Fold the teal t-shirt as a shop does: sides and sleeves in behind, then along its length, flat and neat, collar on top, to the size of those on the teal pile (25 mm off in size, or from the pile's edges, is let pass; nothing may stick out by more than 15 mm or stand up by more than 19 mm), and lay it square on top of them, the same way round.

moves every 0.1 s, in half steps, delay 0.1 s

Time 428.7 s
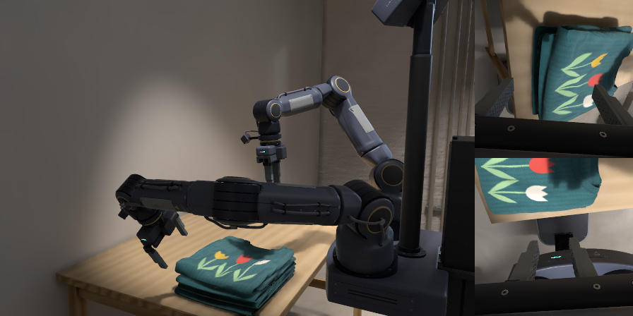C509 R529575550509599495548500588039e585503601 L459612517535582545539444573107e502557447

L529494483503504493503
L528496487503504493500
L524496489504502495500
L516496493
hold
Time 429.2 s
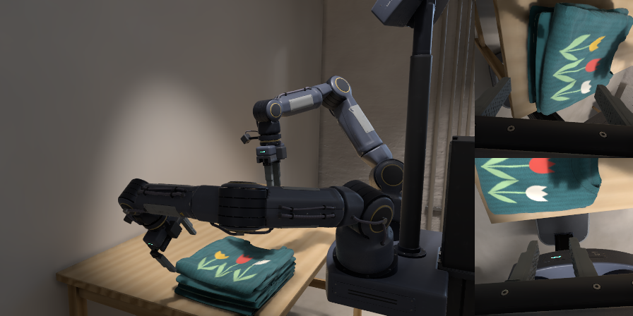C509 R529575550509599495548500588039e585503601 L465611512540578547537439570110e505558440

hold
hold
R504498501500500500513 L501500511496500502497
R504498501500500500524 L498500522493498505493
L497500529491498508500
R502500501500500500536 L498500532490498510487
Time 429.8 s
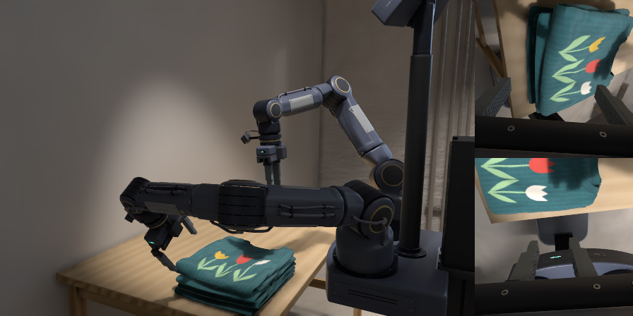C509 R530575550510599495548499588039e585503601 L465611515539580546538441571110e505557441

L497500536488498511500
R502498501499500502519 L497502539487498513495
R504498501 L497502542486498514500
R504498501500500500512 L499504543483496515493e488486534
L500504541483496515500
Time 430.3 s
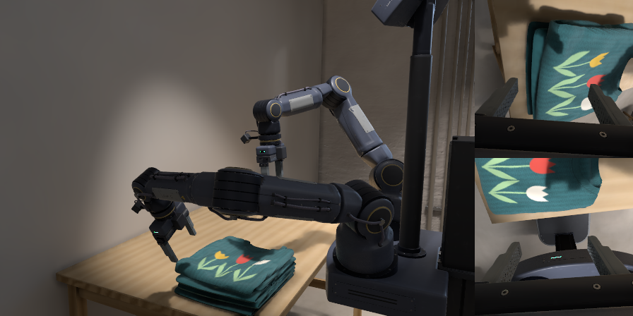C509 R530575550509599495548500588093e585502601 L463612525528589536543455579086e502551450

R503500500500500500512 L501508544483498515494
L502508545483498515500
L505510548482498516492
L504514547482498516500
L505516548482500516495
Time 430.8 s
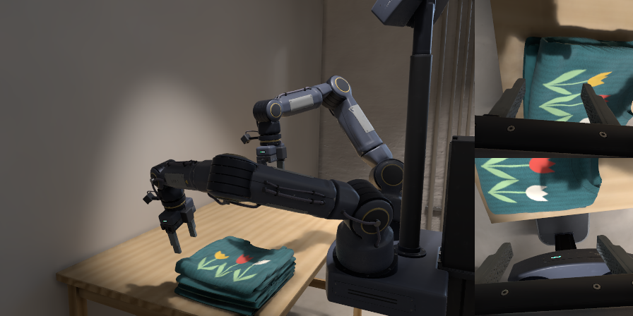C509 R529575550510599495548500588110e585502601 L463615536516596523545472585071e500547460

R502498501 L506520543483500515500
L508522537483500515497
L509522527486500512500
L508522522488500508500e493510538
L507526513491500505500
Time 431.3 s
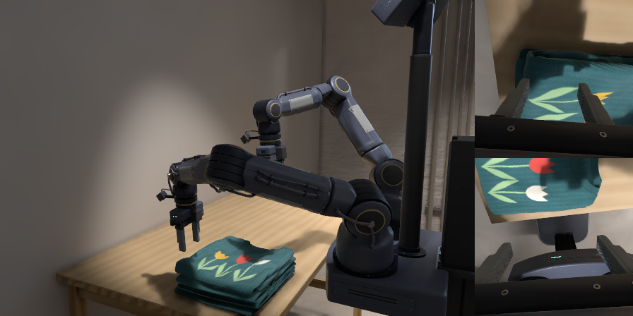C509 R529575550509599495548500588110e585502601 L464621546504600507548492588063e498545474

L507528511492500504497
L505526507495500503500
L505524507496500502500
L503522502
L503518500
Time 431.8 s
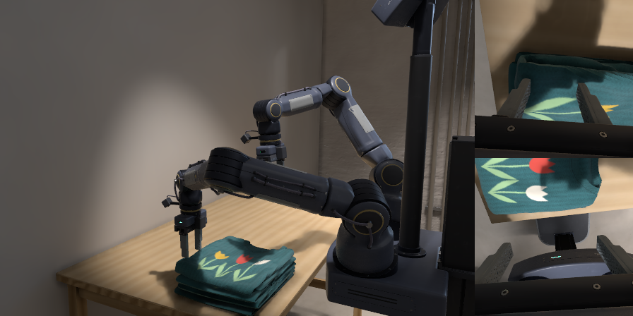C509 R529575550509599495548500588110e585503601 L466628549500600501548499588060e496548480

L504518498
L506518499
L504518498
L504518498
L504516498
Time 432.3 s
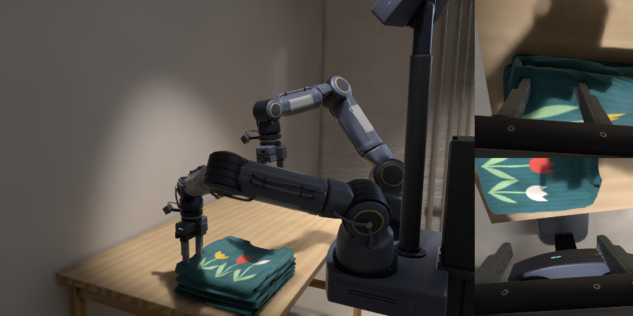C509 R529575550509599495548500588110e585503601 L466634549500600500548500588060e496550481

L503516500
L503512500e497514500
L503510500e497512500
L504510498e497510500
L503508500e499506502
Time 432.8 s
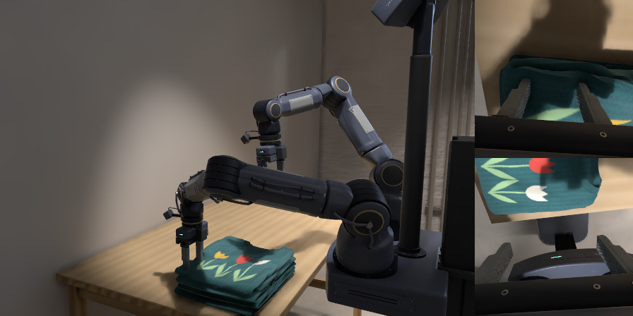C509 R529575550509599495548500588110e585503601 L466637549500600500548500588060e495552481

Le499508502
hold
hold
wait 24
L503500500
L503494500
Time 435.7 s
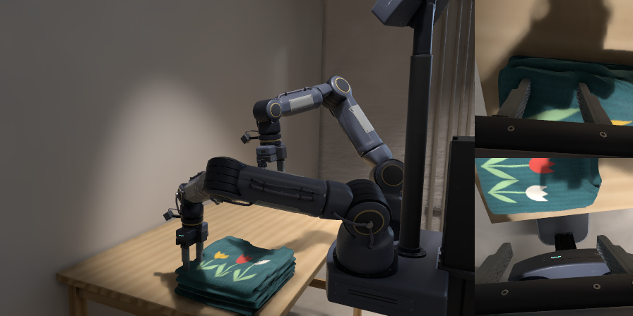C509 R529575550509599495548500588110e585503601 L466638549500600500548500588060e495553481

L503486500
L503478500
L505470504
L507466508
L507466513
